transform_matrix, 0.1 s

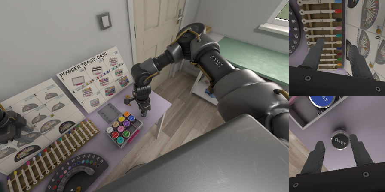R 455 -167 64, 0 0 -100, 100 8 0, 46. L 479 363 182, 0 0 -100, 99 16 0, 46. Base. Camera 119 -31 674, 57 -25 -78, -41 -91 0
right matrix: -0.078 0.997 -0.004 0.455 0.997 0.078 0.002 -0.167 0.002 -0.003 -1.000 0.064; gripper: 0.046
left matrix: -0.155 0.988 -0.002 0.479 0.988 0.155 0.000 0.363 0.000 -0.002 -1.000 0.182; gripper: 0.046
base: 0.000 0.000 0.000

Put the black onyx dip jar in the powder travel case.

right matrix: -0.101 0.995 -0.001 0.461 0.995 0.101 0.003 -0.176 0.003 0.000 -1.000 0.059
left matrix: -0.155 0.988 -0.003 0.479 0.988 0.155 -0.001 0.363 0.000 -0.003 -1.000 0.181
